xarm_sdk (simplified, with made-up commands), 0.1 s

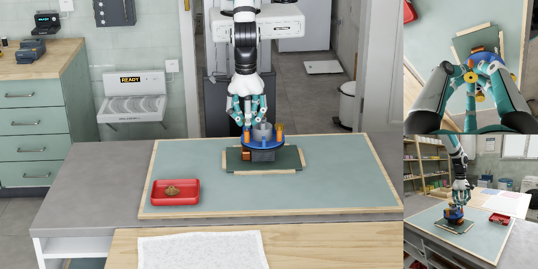R 600 -40 159, 0 0 -100, -27 96 0, 22, tips 0 -19 147, 19 -6 146, 11 16 146, -11 15 147, -18 -6 146. Base. Camera 2062 -191 849, -90 1 -44, 4 100 -6
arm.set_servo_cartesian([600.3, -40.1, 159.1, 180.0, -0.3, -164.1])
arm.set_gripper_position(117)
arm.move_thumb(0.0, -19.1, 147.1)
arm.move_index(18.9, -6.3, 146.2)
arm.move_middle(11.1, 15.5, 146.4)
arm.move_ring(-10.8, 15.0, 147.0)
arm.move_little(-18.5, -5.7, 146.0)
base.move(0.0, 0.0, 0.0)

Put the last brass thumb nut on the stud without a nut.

arm.set_servo_cartesian([600.6, -40.3, 154.0, 180.0, -0.2, -164.1])
arm.set_gripper_position(40)
arm.move_thumb(0.0, -9.1, 142.4)
arm.move_index(7.8, -2.3, 140.2)
arm.move_middle(4.7, 4.8, 140.4)
arm.move_ring(-2.9, 3.2, 139.4)
arm.move_little(-7.2, -2.2, 140.6)
base.move(-0.1, 0.1, 0.0)
